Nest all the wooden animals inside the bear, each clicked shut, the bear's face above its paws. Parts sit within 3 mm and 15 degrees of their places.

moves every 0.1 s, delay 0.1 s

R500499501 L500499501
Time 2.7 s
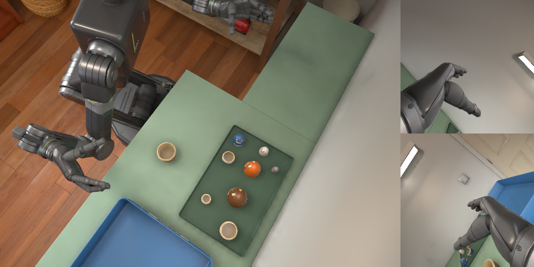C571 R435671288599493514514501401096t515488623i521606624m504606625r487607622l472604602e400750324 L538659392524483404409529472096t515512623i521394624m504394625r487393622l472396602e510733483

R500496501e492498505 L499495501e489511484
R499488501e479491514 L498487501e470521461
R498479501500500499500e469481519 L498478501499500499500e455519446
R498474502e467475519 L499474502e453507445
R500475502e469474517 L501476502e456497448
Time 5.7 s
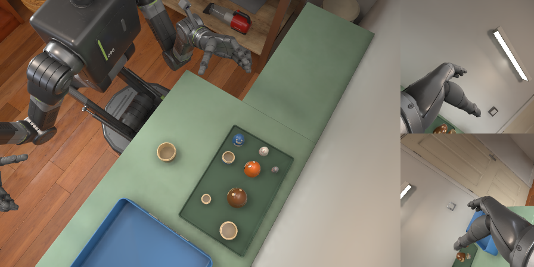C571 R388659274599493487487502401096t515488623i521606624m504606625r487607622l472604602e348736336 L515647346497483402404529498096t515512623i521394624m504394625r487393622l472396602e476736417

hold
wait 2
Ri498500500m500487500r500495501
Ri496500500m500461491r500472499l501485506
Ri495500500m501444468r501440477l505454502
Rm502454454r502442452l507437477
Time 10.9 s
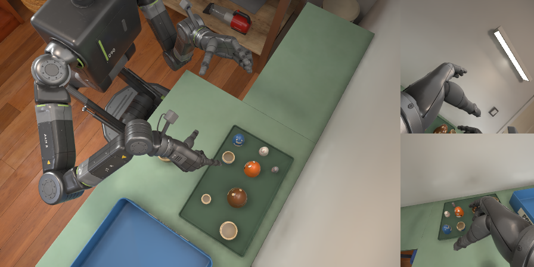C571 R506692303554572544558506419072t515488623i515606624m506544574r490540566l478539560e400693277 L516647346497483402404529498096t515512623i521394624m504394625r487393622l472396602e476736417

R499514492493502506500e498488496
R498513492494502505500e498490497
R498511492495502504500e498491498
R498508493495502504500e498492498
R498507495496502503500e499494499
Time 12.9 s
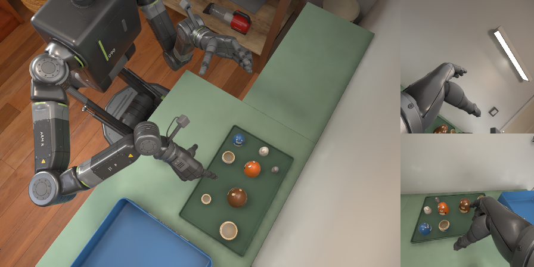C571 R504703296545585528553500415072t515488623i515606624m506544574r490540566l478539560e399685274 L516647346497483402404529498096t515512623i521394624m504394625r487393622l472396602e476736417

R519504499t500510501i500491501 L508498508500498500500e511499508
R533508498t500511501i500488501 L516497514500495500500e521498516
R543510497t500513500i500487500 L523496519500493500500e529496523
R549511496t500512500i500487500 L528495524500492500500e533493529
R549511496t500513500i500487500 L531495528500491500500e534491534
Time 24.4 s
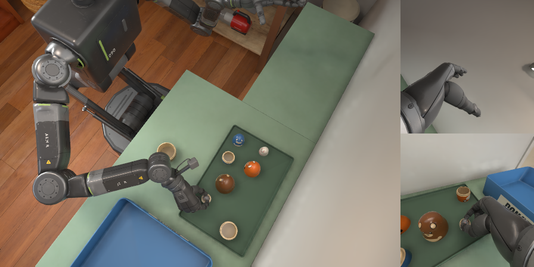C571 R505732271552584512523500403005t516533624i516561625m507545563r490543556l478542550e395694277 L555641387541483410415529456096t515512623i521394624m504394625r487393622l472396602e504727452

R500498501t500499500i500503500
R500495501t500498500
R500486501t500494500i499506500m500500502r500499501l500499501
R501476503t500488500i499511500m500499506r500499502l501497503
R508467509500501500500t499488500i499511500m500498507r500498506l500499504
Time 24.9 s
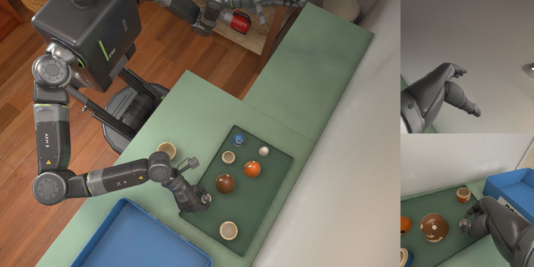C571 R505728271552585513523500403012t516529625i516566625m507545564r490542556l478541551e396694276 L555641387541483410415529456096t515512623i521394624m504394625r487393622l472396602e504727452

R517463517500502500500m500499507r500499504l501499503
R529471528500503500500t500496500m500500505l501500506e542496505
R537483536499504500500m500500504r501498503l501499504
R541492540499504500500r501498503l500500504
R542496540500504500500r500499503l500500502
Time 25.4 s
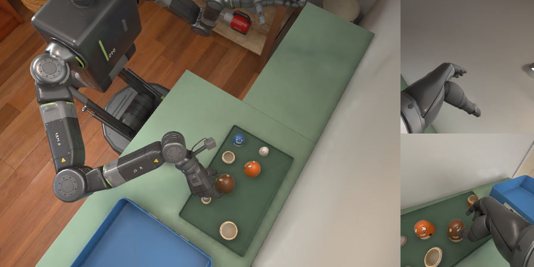C571 R520716285552585510518500402026t515518625i515576625m507543574r491539563l479539558e417693280 L555641387541483410415529456096t515512623i521394624m504394625r487393622l472396602e504727452

R541498539500504500500e553501525
R541499540500504500500r500501501e552499528
R541500540499504500500r500501501e550498532
R540505539500504500500r500501501e547500536
R537512535500504499500r500500501e539502536
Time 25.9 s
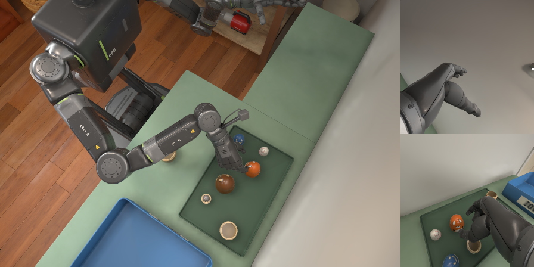C571 R539716303552585506512500401026t515518625i515576625m507543574r490540565l478539560e438693291 L555641387541483410415529456096t515512623i521394624m504394625r487393622l472396602e504727452

R531522531500503500500
R522524520
R513521510
R505512502
R501504500500500499500
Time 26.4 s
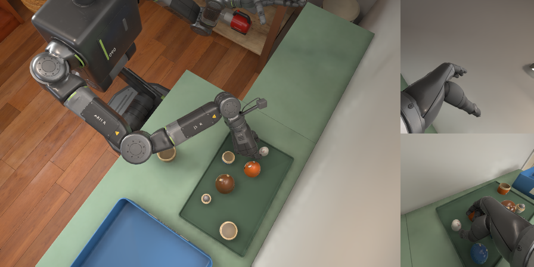C571 R552726314552585504508500400026t515518625i515576625m507543574r490540566l479539560e452695306 L555641388541483410415528456096t515512623i521394624m504394625r487393622l472396602e503727453

hold
R499500500
hold
hold
hold
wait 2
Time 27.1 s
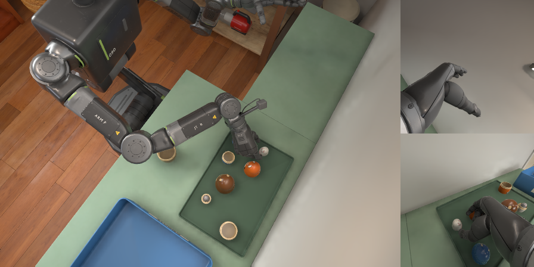C571 R553727314553585504508500400026t515518625i515576625m507543574r490540566l479539560e452696307 L555641387541483410415529456096t515512623i521394624m504394625r487393622l472396602e503727453

R498498499
hold
R498498499
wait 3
R504504500
R509510501
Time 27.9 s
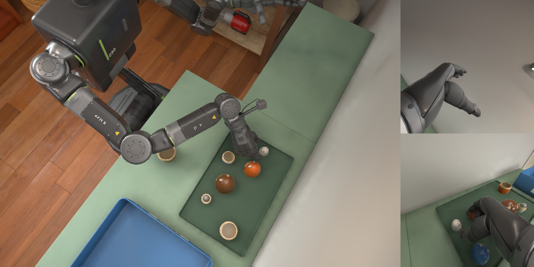C571 R552727313553585504508500400026t515518625i515576625m507543574r490540566l479539560e452696307 L555641387541483410415529456096t515512623i521394624m504394625r487393622l472396602e503727453

R512514501
R512514501
R510512500
R506510501
R503505500
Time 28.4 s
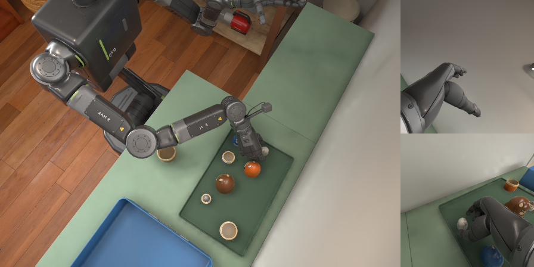C571 R558734314553585505508500400026t515518625i515576625m507543574r490540566l479539560e456698313 L555641387541483410415528456096t515512623i521394624m504394625r487393622l472396602e503727453

R501502500
hold
hold
hold
Rt500505500i500495500
hold
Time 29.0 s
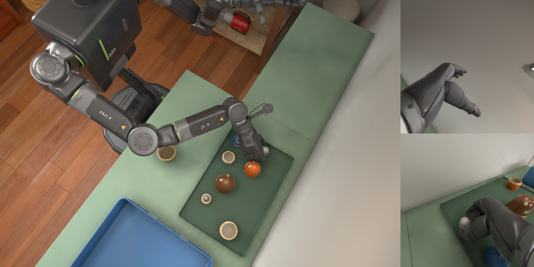C571 R559735314553585504508500400025t515519625i515575625m507543574r490540566l479539560e456698313 L555641387541483410415528456096t515512623i521394624m504394625r487393622l472396602e503727453

Rt500505500i500495500
Rt500505500i500495500
Rt500505500
Rt500505500i500495500
Rt500505500i500495500
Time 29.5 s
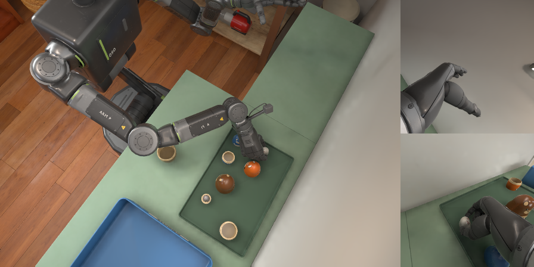C571 R559735314553585504508500400014t515527625i515568625m507543574r490540566l479539560e456698313 L555641387541483410415528456096t515512623i521394624m504394625r487393622l472396602e503727453

Rt499505500i500495500
Rt500505499i501496499
Rt501512496i502489496m500500498r500501498l500500498
Rt502519493i503482493m500500497r500500497l501500497
Rt502519493i503481493m500500497
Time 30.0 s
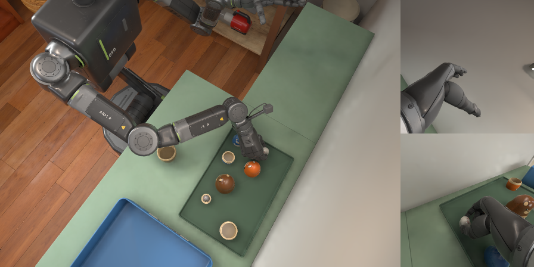C571 R559735314553585504508500400010t515529624i515565625m507543572r490540564l479539558e456698313 L555641387541483410415528456096t515512623i521394624m504394625r487393622l472396602e503727453

R498493500t502519494i503481494m500500497r500500497l501501497
R497482499m500500497r500500497e502490495
R495467496m500500497l500500498
R490454493m500500497r500500497l500500498
R484447488
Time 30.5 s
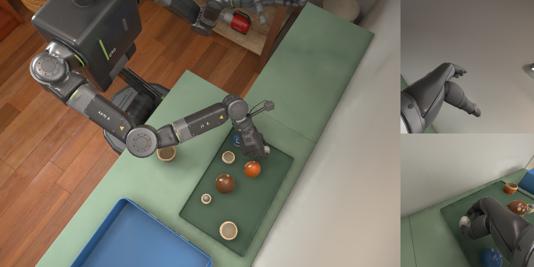C571 R557724312553585504508500400010t515530624i516565625m507543568r491540560l479540554e455693309 L555641388541483410415528456096t515512623i521394624m504394625r487393622l472396602e503727453

R479447484m500500497r500501497l500501498e490479477
R473455478e484482473
R466466472e475489469
R459479466m500501498r499501499l500501498e467497466
R455489463e460502466
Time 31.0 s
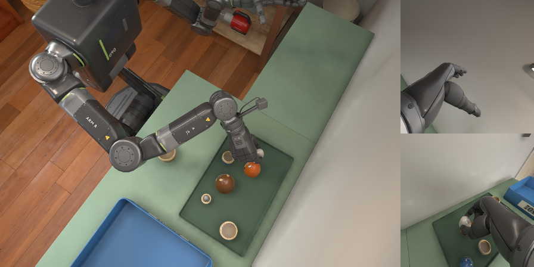C571 R543704301553585504508500400010t515530624i516565625m507544564r490541557l479541552e445686295 L555641387540483410415529456096t515512623i521394624m504394625r487393622l472396602e503727453

R454497462e456504468
R454499462t503519494m500501499r500501499e453503471
R454500463e451503474
R455499464500499500500e450501477
R456505465e449501481
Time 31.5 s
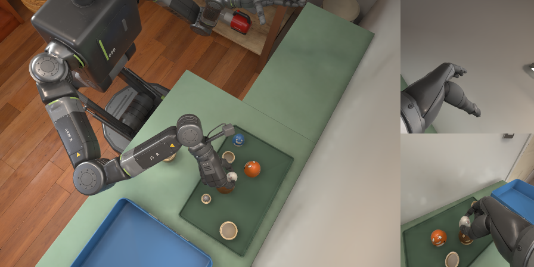C571 R520703281553584504509500400011t516530624i516565625m507545563r490542556l478542551e421688280 L555641387540483410415529456096t515512623i521394624m504394625r487393622l472396602e503727453

R457513465e448502485
R461523468e450504490
R467534473e455506494
R475537481
R483531488
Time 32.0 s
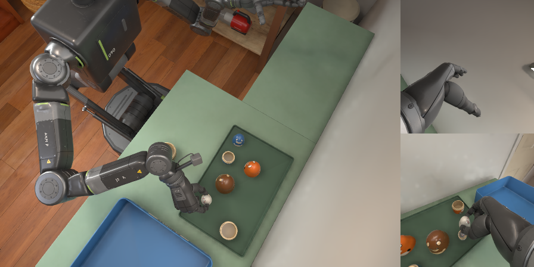C571 R502717266553585505509500400011t516530624i516565625m507545562r490542556l478542551e397690276 L555641387540483410415529456096t515512623i521394624m504394625r487393622l472396602e503727453

R491519494
R496508498
R499502500
hold
hold
hold
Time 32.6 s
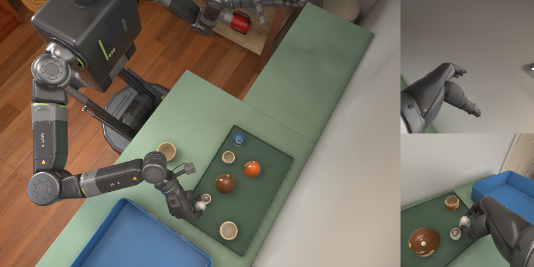C571 R500722264553585505509500400011t516530624i516565625m507545562r490542556l478542551e394691276 L555641387541483410415529456096t515512623i521394624m504394625r487393622l472396602e504727452

hold
hold
R500498502
R500498503
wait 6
R504498507
R509498514
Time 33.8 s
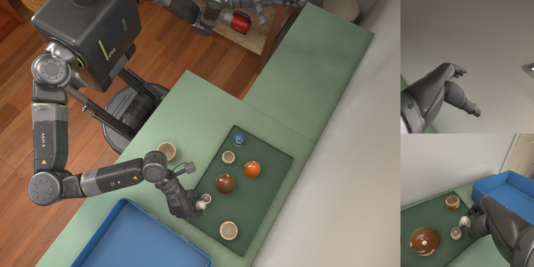C571 R500722265553585505509500400011t516530624i516565625m507545562r490542556l478542551e394691276 L555641387541483410415529456096t515512623i521394624m504394625r487393622l472396602e504727453

R512499517
R511502515
R506508510
R502513505
R500512501
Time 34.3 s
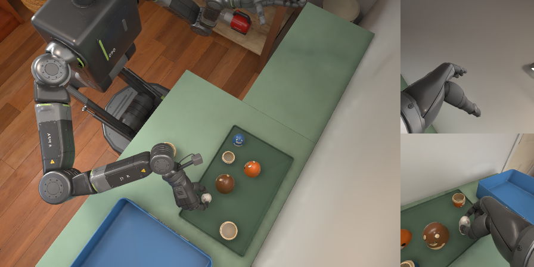C571 R505723271553585505509500400011t516530624i516565625m507545562r490542556l478542551e400694277 L555641387541483410415529456096t515512623i521394624m504394625r487393622l472396602e504727452

R499508500
R499507501
R499509501
R500510501
R499510501
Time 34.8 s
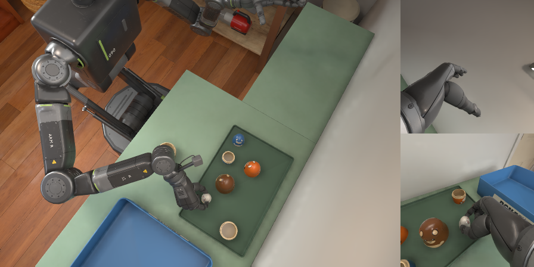C571 R505730271553585505509500400011t516530624i516565625m507545562r490542556l478542551e399697278 L555641387541483410415529456096t515512623i521394624m504394625r487393622l472396602e504727453

R499507501
hold
hold
hold
R499494501e501494498
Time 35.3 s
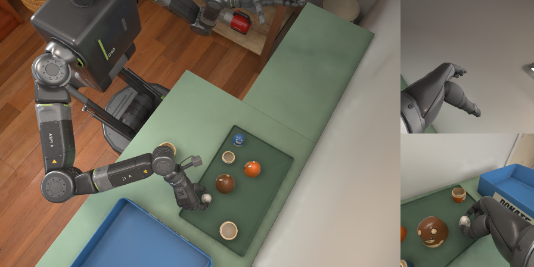C571 R505731271554584505509500400011t517530624i516565625m507545562r490542556l478542551e399697278 L555641387541483410415529456096t515512623i521394624m504394625r487393622l472396602e503727453

R499482501e502490496
R501465503500499501500e505486496
R502453506e508484496
R504446512500498500500
R506449517500497500500
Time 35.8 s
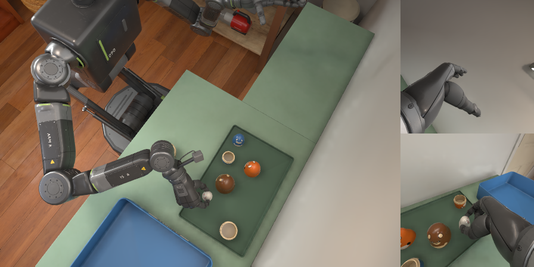C571 R505717272553585505510500401011t517530624i516565625m507545562r490542556l478542551e401692277 L555641387541483410415529456096t515512623i521394624m504394625r487393622l472396602e504727452

R512458528500496500500
R516473540500494500500
R519492547500493500500e530500507
R519506547500493500500e527505509
R516524540500494500500e520513510
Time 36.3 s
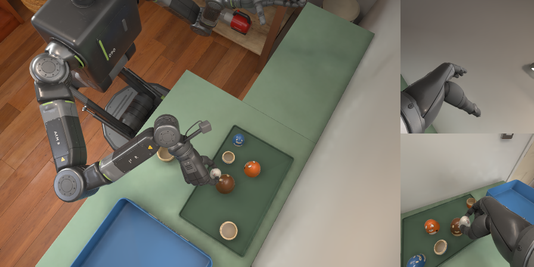C571 R514704292552585511520500402011t517530624i516565625m507545562r490542556l478542551e416689279 L555641387541483410415528456096t515512623i521394624m504394625r487393622l472396602e504727452

R512535531500495500500e511519510
R506535519e504518507
R503525509e500512504
R500514503500499499500
R500505501
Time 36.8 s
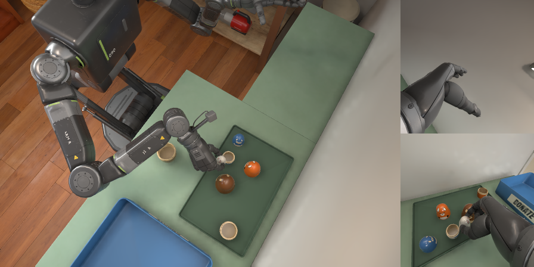C571 R517718301551585513525500403011t517530624i516565625m507545562r490542556l478542551e419696282 L555641387541483410415529456096t515512623i521394624m504394625r487393622l472396602e504727452

hold
hold
R499499501
hold
hold
hold
hold
hold
R499499500
hold
R499499500
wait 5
R503498504
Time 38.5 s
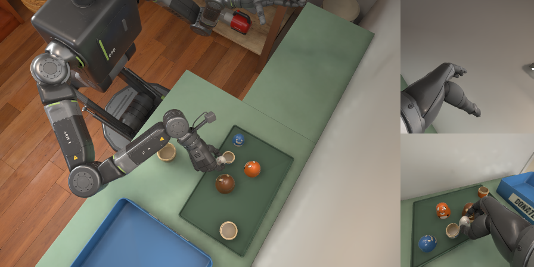C571 R517719301552585513525500403011t517530624i516565625m507545562r490542556l478542551e418696282 L555641387541483410415529456096t515512623i521394624m504394625r487393622l472396602e504727453

R508497507
R514498512
R517499514
R514500512
R510501509
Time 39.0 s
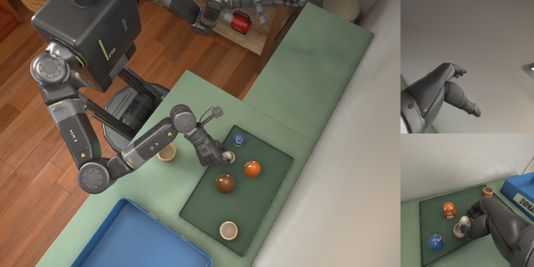C571 R524718306551585514525500403011t517530624i516565625m507545562r490542556l478542551e426697286 L555641387541483410415528456096t515512623i521394624m504394625r487393622l472396602e504727453

R504504505
R501506502
R499509500
R499511500
R499516500
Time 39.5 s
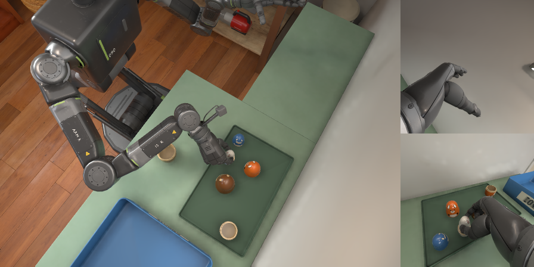C571 R525723307551585513525500403011t517530624i516565625m507545562r490542556l478542551e427699287 L555641387541483410415529456096t515512623i521394624m504394625r487393622l472396602e504727453

R499517500e497505501
R499515500
R499508501
R499504501
hold
